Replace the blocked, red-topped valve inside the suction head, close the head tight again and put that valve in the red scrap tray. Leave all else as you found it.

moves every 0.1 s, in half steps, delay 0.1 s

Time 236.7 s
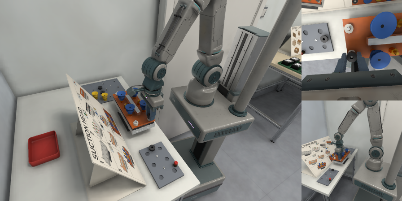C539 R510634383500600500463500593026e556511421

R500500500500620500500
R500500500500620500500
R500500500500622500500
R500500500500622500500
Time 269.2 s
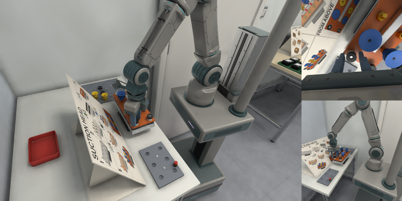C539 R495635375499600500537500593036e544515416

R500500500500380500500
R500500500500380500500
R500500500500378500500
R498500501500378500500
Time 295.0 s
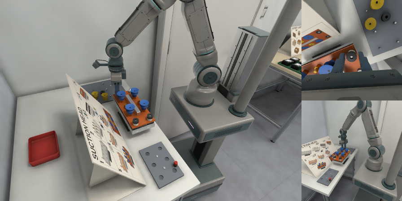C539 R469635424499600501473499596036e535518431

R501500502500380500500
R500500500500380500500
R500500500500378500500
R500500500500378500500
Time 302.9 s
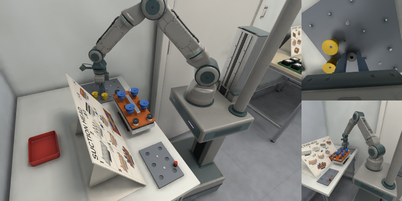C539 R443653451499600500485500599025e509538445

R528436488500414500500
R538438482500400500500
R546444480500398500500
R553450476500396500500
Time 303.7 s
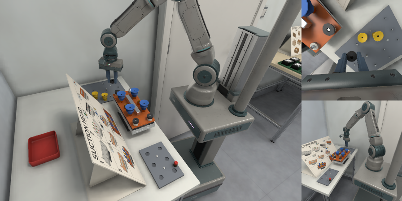C539 R462631443499600501400499504025e531521450

R566476471499398498500
R566484471500396500500
R565494469500396500500
R560506472499396498500
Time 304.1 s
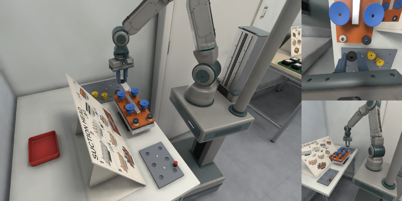C539 R476626436499600501425500434025e544515449

R550514478499404498500
R528512488500438500500
hold
hold
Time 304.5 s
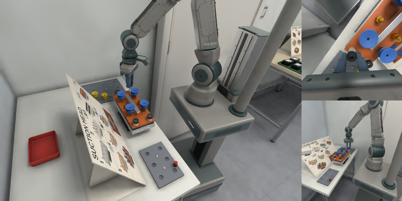C539 R484628433499600501471500404025e549513448

hold
R500508500
R501516497
R499518498
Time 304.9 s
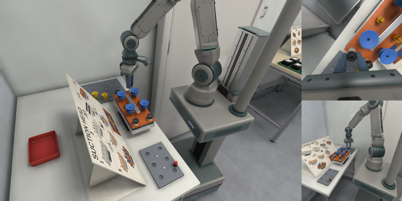C539 R484630433499600500470500404025e549513449

R500516500
R501516502
R500516500
hold
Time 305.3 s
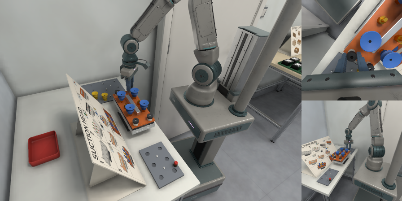C539 R484633433499600500470500405025e546514450

hold
R500502500500548500500
R500502500500598500500
R500502500500620500500
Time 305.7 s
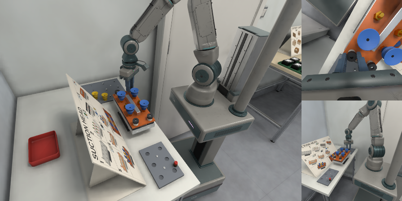C539 R484634433499600501450500414025e545514449

R500502500500622500500
R500502500500622500500
R500502500500622500500
R500502500500622500500
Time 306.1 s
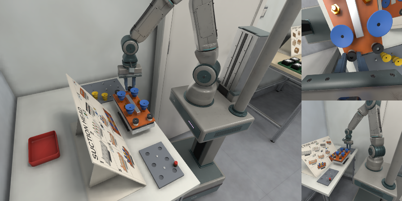C539 R484634433499600501401500483025e546513444

R500502500500622500500
R500502500500622500500
R500502500500622500500
R500502500500622500500e501500490
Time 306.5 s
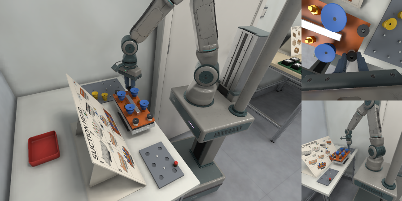C539 R484634432500600501425499566025e546513440

R500502500500622500500
R500502500500622500500
R500502500500622500500
R500502500500624500500
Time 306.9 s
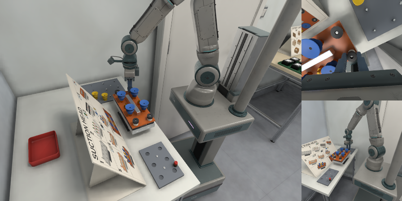C539 R484634432500600500492500600025e546513437

R500502500500624500500
R500502500500622500500
R500502500500622500500
R500502500500622500500
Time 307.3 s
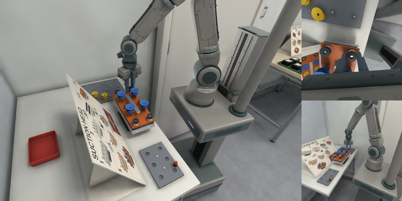C539 R484634432500600500579500561025e546513434

R500502500500622500500
R500502500500620500500
R500502500500622500500
R500502500500622500500e499500491
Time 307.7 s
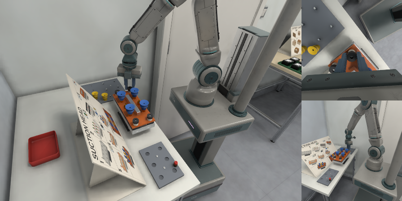C539 R484634432500600500597500477025e546513430

R500502500500606500500
R500502500500524500500
R500502500500434500510
R500502500500386500500
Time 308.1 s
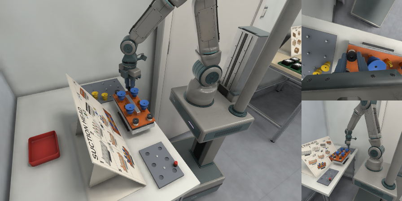C539 R484634432500600500579500439025e546513429

R500502500500376500500
R500500500500378500500
R501498502500378500500
R500500500500378500500
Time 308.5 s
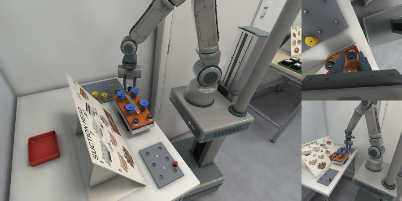C539 R484634432499600500598500522035e546513431

R500500500500378500500
R500500500500380500500
R501500502500380500500
R500500500500378500500
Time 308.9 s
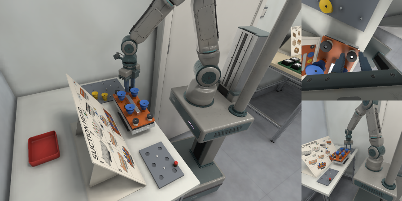C539 R484634432499600500545500590035e546513434

R500500500500378500500
R500500500500380500500
R501500502500380500500
R500500500500378500500e500502523
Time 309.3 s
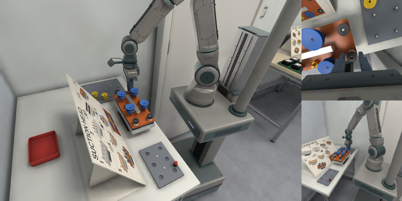C539 R484634432499600500459500591035e546513437

R500500500500378500500
R500500500500380500500
R500500500500380500500
R500500500500378500500
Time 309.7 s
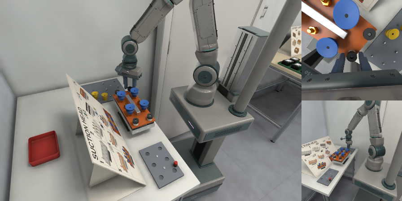C539 R484634433500600500407500537035e546513442

R500500500500378500500
R500500500500378500500
R500500500500380500500
R500500500500380500500
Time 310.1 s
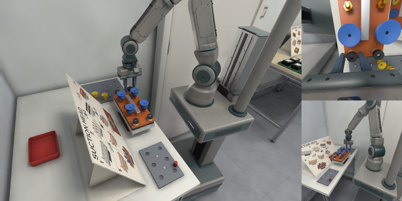C539 R484634432500600501419500442035e545514446

R500500500500396500465
R500500500500476500500
R500500500500566500500
R500500500500612500500
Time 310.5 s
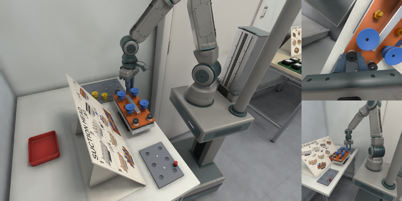C539 R484634432500600501456501410026e545515449

R500500500500622500500
R500500500501622502500
R501500502501622502500
R501500502500622500500
